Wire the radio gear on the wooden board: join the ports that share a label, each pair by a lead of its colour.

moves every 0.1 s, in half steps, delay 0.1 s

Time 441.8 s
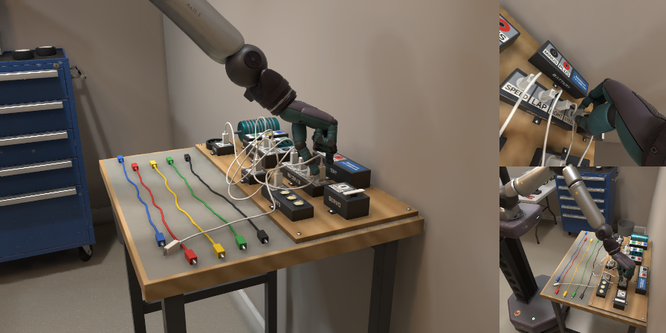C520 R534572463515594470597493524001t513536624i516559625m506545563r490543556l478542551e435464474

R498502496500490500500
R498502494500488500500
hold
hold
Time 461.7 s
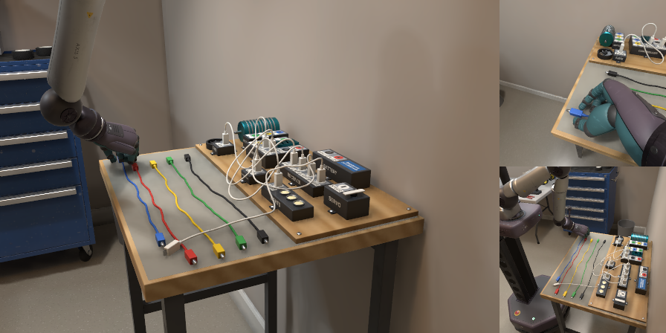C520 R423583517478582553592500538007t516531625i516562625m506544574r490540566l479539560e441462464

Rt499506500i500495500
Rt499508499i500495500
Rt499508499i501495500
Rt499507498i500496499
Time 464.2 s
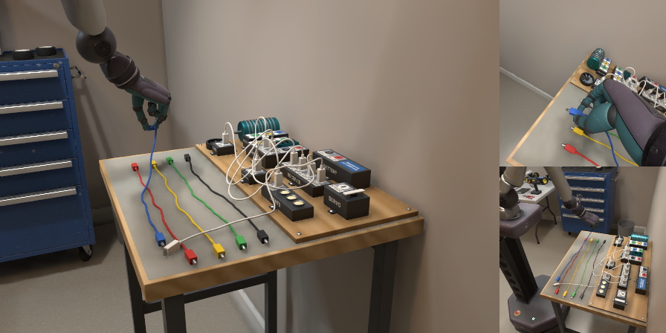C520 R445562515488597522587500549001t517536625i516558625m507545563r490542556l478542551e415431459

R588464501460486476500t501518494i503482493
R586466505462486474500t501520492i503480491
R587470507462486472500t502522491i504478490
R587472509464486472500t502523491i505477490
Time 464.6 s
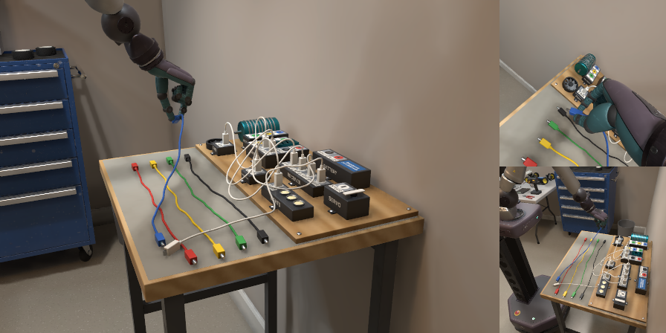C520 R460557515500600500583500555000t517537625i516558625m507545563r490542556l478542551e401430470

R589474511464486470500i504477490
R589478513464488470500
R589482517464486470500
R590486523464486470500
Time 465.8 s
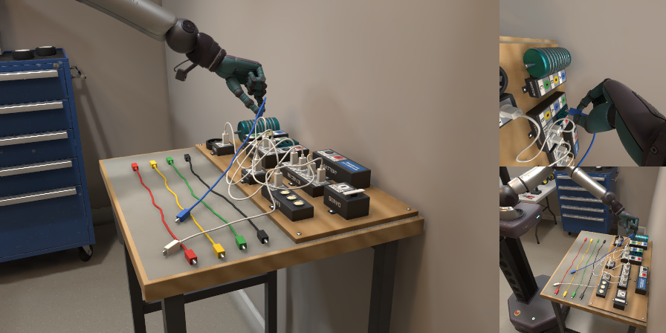C520 R507557524549573453569500573000t517537625i519558626m507545563r490542556l478542551e389474508

R526538494498498494500t502519492i501480491
R514522493t501512496i500486495r499501500
Rt501510497i500488496
Ri501489496
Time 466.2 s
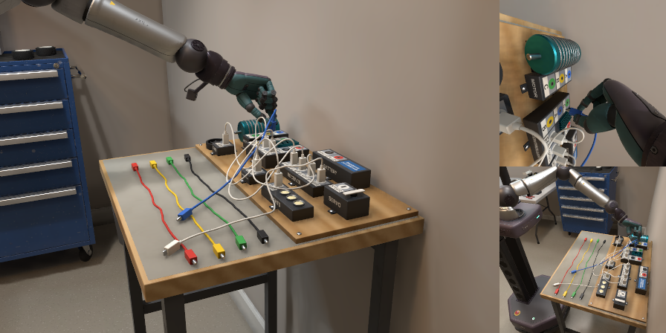C520 R513565524554568451567500574000t517536625i517558626m507545563r490543556l478542551e392486510

hold
hold
hold
hold
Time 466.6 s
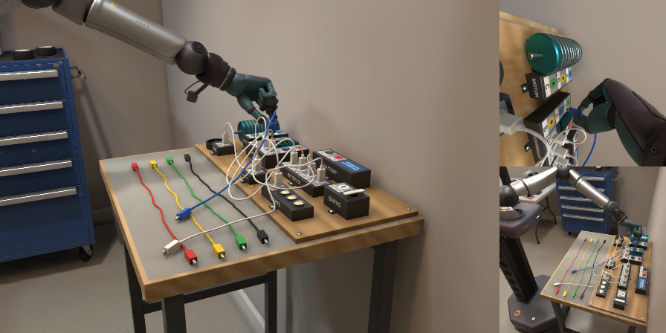C520 R513565523554568451567500574001t518535625i516557625m507545563r489543556l478542551e392486510

hold
hold
hold
hold
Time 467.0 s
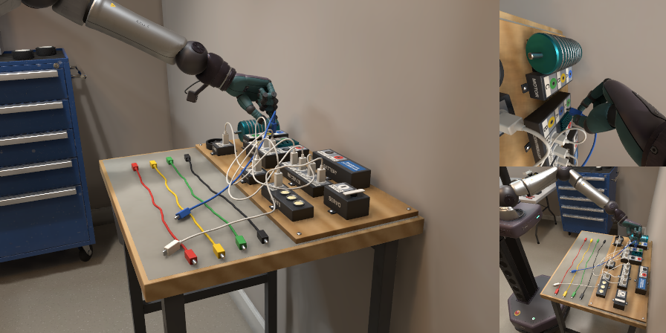C520 R513565523554568451567500574001t518535625i516557625m507545563r489543556l478542551e392486510

hold
hold
hold
R498504496492500500500
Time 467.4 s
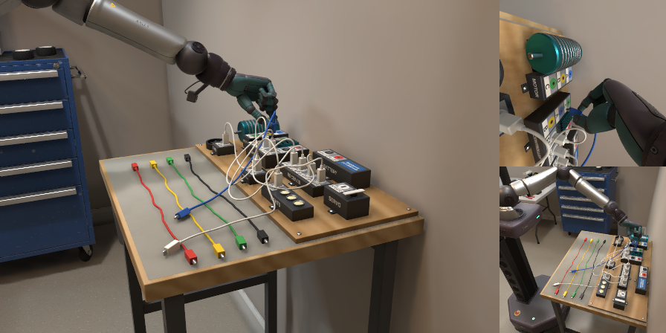C520 R513565523554568451567500574001t518535625i516557625m507545563r489543556l478542551e392486510

R496510494484500503500
R496514494
R498512494492500500500t499512496
R498512494
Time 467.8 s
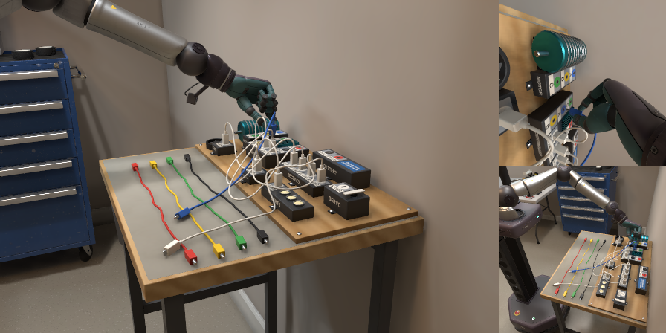C520 R513566523553566447567505574001t518535625i516557625m507545563r489543556l478542551e392488510

R498510498502500498500
R496508500504500496500
R496506500506500494500
R496506498t500513496i502488496
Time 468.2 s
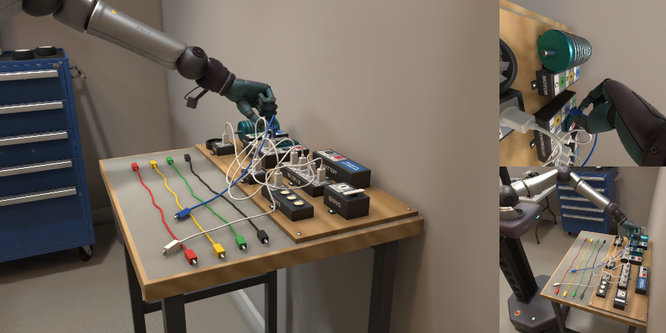C520 R513568523554565447567504574001t516536625i516558625m507545563r489543556l478542551e391490511

Rt500516495i502486495
Rt501518494i502484494
Rt502520493i503481493
R498502496t503521491i504479491
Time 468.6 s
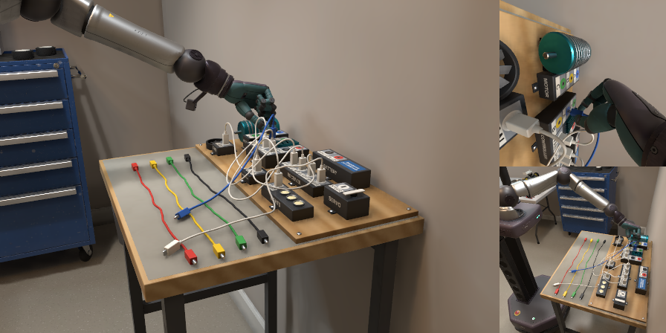C520 R513569523556565448567501574000t515537625i516558626m507545563r489543556l478542551e390492511

Rt503523491i504476490
hold
hold
hold
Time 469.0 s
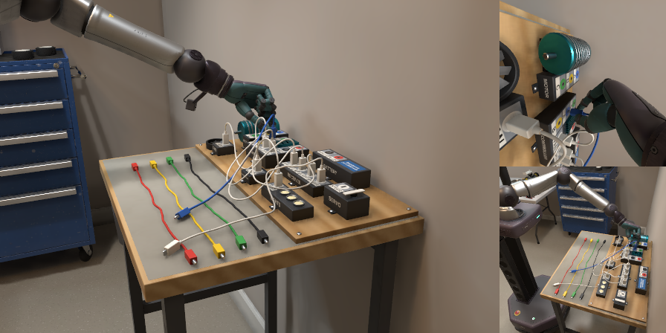C520 R513569524556565448567501574000t515538624i518559626m507545563r489543556l478542551e390492511

R495506488508498496500
R491510485513498489500
R491512485517504485500t504521491
R493516486515510485500
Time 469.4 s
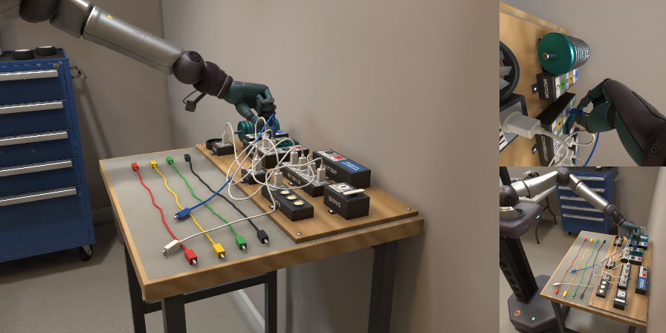C520 R512569523558565451566497575000t515538624i519559626m507545563r489543556l478542551e388493512

R497516488511502491500
R497518486506490496500
R497516488502490500500t506520492
R497516490500500502500
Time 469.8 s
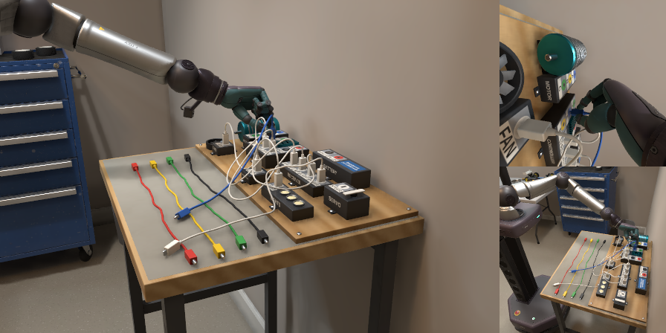C520 R512570523562564456566487574000t513539624i519559626m507545563r489543556l478542551e384500513

R500516492498506502500t504521491
hold
hold
hold
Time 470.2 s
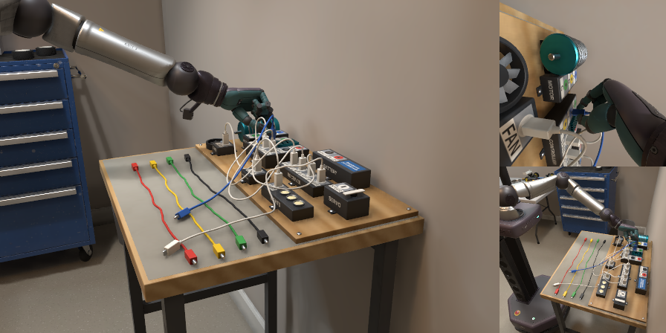C520 R512571523563564456566487574000t511540623i519560627m507545563r489543556l478542551e384501513

hold
R497512486506508496500i501474488
R495514484513510491500
R495516482511500491500
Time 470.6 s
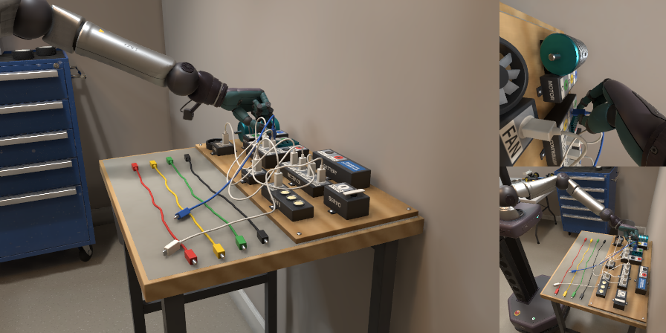C520 R512571523563564456567484573000t510541623i518560626m507545563r489543556l478542551e382505513

R495516482508488496500
R497514484502490500500
R499512486500500502500
R499512488498506502500
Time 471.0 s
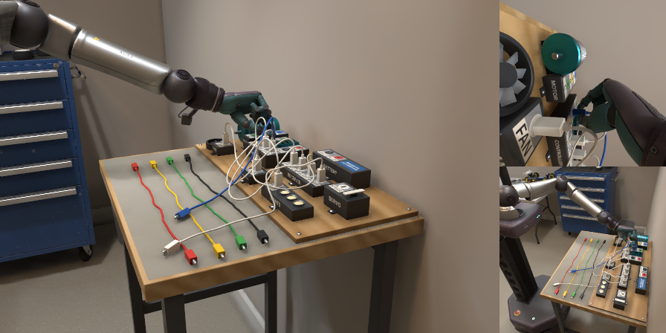C520 R511572522567564462563478574000t510541623i518560626m507545563r489543556l478542551e381506513

hold
hold
hold
hold
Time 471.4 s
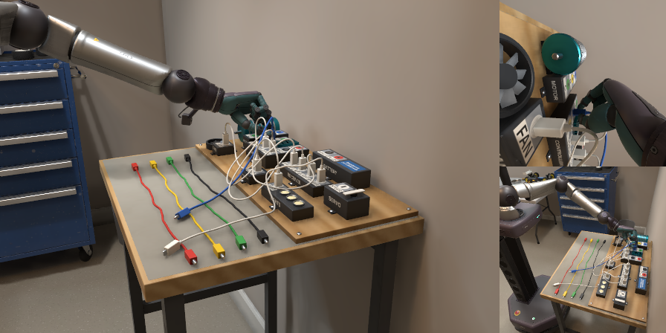C520 R511572522566564460565478573000t510541623i518560626m507545563r489543556l478542551e381507513

R497512490
R496514492
R499514490
R503512486498502504500
R505508488489502513500
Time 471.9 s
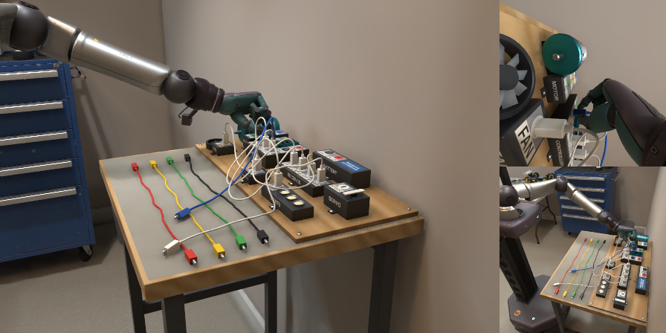C520 R511572523566564460565479573000t509541622i518560626m507545563r489543556l478542551e380507513

R504504494477502521500
R504502498468500528500
R504498500466498530500t506516494i501479492
R502498500473498524500t501506498i500493498
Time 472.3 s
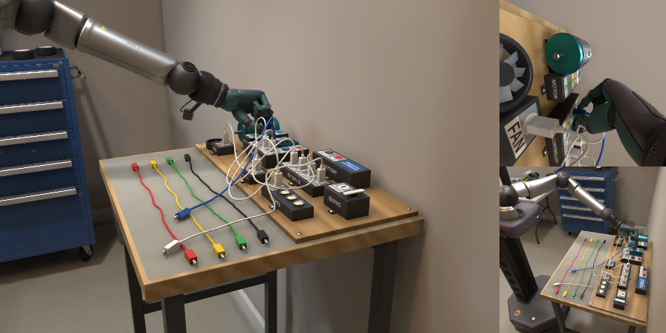C520 R511572523558565451566497575000t510539623i517560626m507545563r489543556l478542551e388496512

Rt499501499i501502500
Rt499499499i501504500
Rt499498499i501505500
Rt502493500i499504499m500499505r500498503l500499504
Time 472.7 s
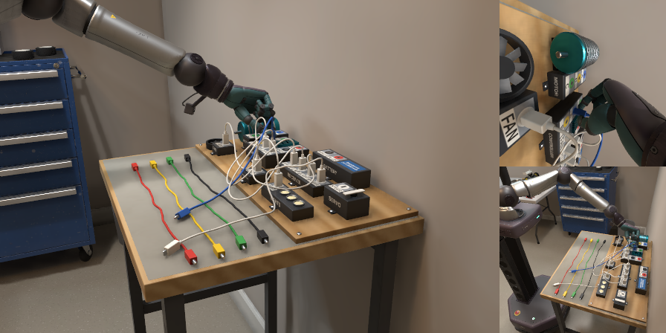C520 R512572523554565447566506575002t509537623i517563626m507545563r489543556l478542551e391491511

Rt505493501i499502499m500499506r500499503l500499503
Ri499499499m500500506r500498506l501498506
R498496498t503498501i499498500m500500506r500499504l501499503
R492482506m500500505l500500503
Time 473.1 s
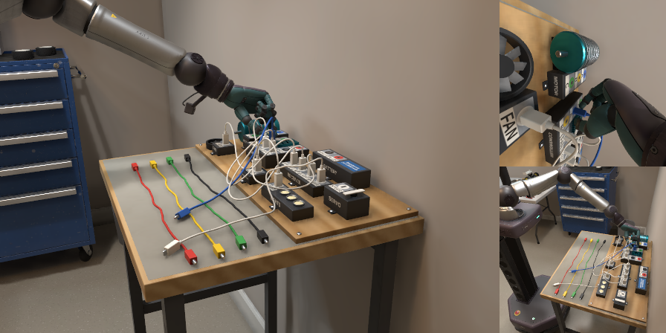C520 R512572523554565447566506575009t514530624i516565625m507544569r490541561l478540556e392491511

R483464515m500499504r500500502l500500502
R471434524500504500500t501500500m500500502
R461412522500510500500r500499503l501499502
R450404499502522500500t501505499i500495499r500500502l501500501
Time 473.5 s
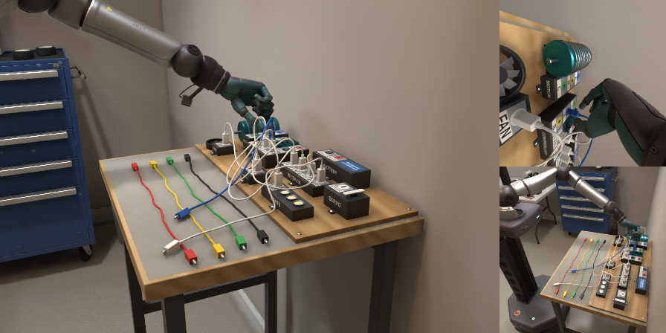C520 R509566525554565447566506574009t515530624i516564625m507543574r490541564l478539558e389488511

R440412470502532500500t500501500i500499500e424470503
R434436438502542500500t501506499i501494499m500500499l500500499e422490505
R433458418502546500500t500498501i500501501m499500500r500500501l501500500e428502504
R436478410502548498500
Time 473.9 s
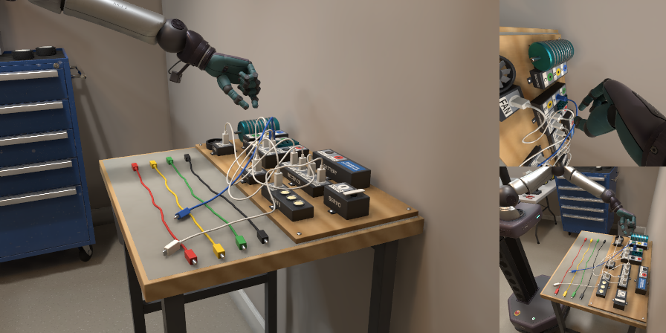C520 R499553520544566439578505562003t516534624i516560625m507544574r490541566l478539559e379482511

R440490407502548498500m500500501l500500501
R446496407500548498500
R452500409500550500500
R458504408500550498500
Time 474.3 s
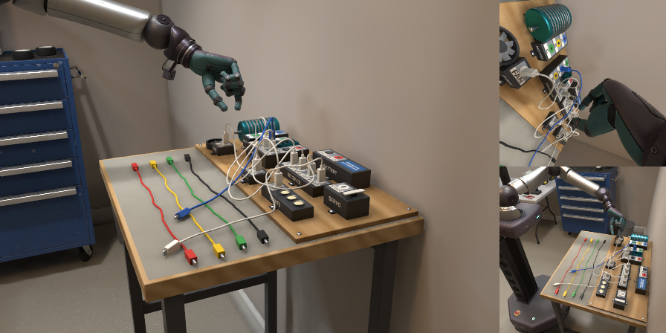C520 R488551504525566429593504536007t515531625i516562626m506544574r490540566l478539560e368484512

R462508410502548498500
R466510408502548498500
R470514408502548498500
R474516403500548500500
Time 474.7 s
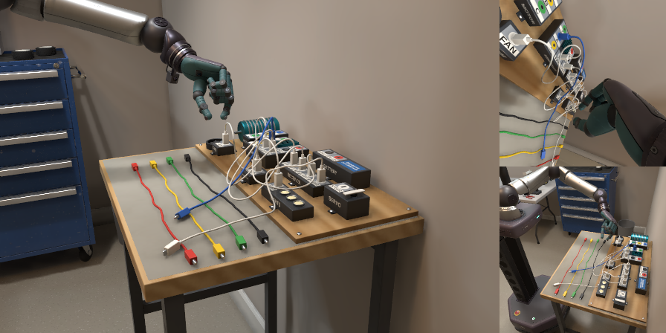C520 R482552491508567426599503513007t515531625i516562626m506544574r490540566l478539560e367487512

R478520403500548500500
R484522399500548498500
R488528397502548498500e544532503
R490532394502548498500
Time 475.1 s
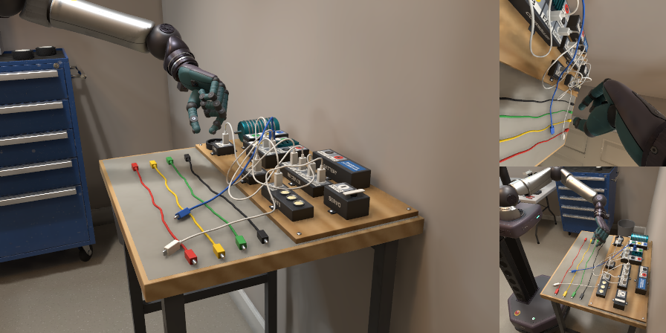C520 R478556476488567427599502486007t515531625i516562626m506544574r490540566l478539560e372490513

R491538390500548498500
R491548388500548498500
R489558388500546498500
R488564403500538498500
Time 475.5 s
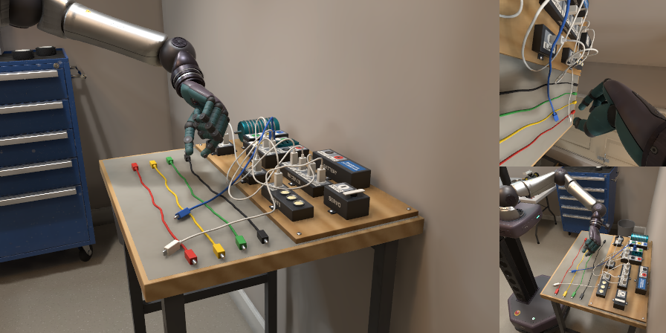C520 R476563458470568433592501460007t515531625i516562626m506544574r490540566l478539560e381495513

R487564423500530498500
R489558447500518498500
R490548467e520538495
R493530480
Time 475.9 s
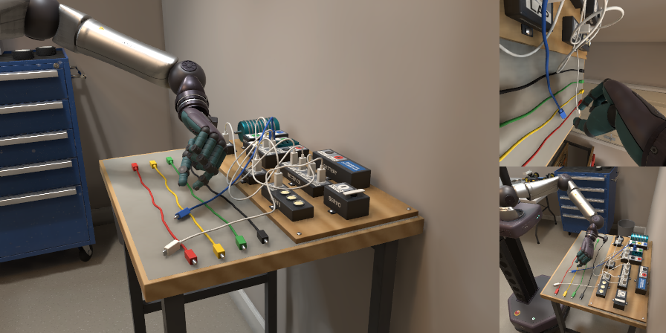C520 R474573447460568438584500446007t515531625i516562626m506544574r490540566l478539560e390502512

hold
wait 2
R500500498
hold
hold
